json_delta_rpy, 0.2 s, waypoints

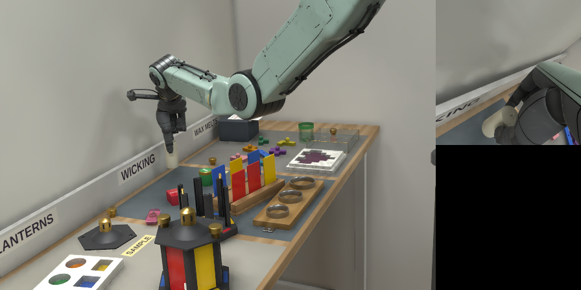R 829 -149 105, 0 0 -100, 73 -68 0, 15, tips 20 32 148, 20 81 149, 8 52 81, -13 49 72. Base. Camera -370 801 562, 69 -66 -29, -70 -71 -8

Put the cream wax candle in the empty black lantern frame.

{"arm": {"position": {"x": -0.4, "y": 0.2, "z": 48.4}, "rotation": {"roll": 0.0, "pitch": 0.0, "yaw": 4.0}, "grip": 0.01, "thumb": {"thumb_x": 0.9, "thumb_y": 13.5, "thumb_z": -3.9}, "index": {"index_x": 1.8, "index_y": -13.6, "index_z": -3.4}, "middle": {"middle_x": 0.0, "middle_y": 0.0, "middle_z": -2.7}, "ring": {"ring_x": 0.0, "ring_y": 0.9, "ring_z": -2.0}}}
